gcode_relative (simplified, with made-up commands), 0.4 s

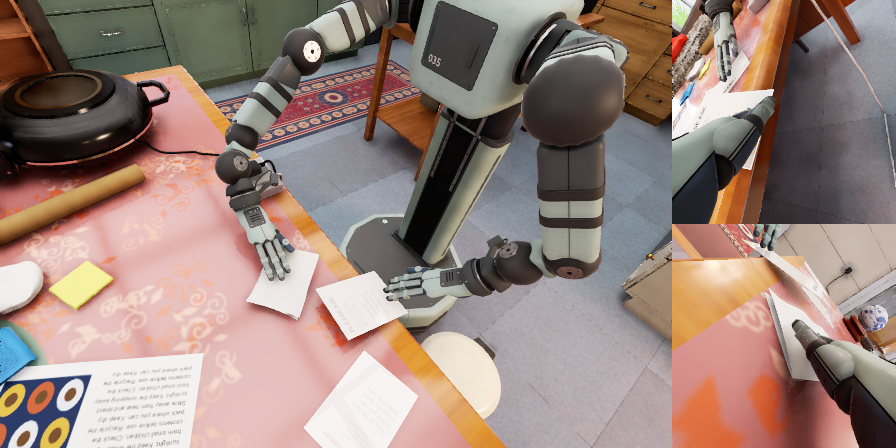R 585 12 734, 4 19 -98, 8 98 20, 25, tips 47 87 62, 22 121 81, 4 129 85, -15 122 82. L 372 292 749, -2 2 -100, -69 73 3, 25, tips 46 -87 62, 22 -121 81, 4 -129 85, -15 -122 82. Camera 755 405 1334, -44 -49 -76, -80 59 9

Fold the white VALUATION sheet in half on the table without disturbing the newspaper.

T1 G91 G1 X1.5 Y-0.7 Z-0.7 A0.0 B0.2 C0.6 S10.4
T2 G91 G1 X-0.2 Y-0.1 Z-1.0 A0.0 B0.0 C0.0 S24.7
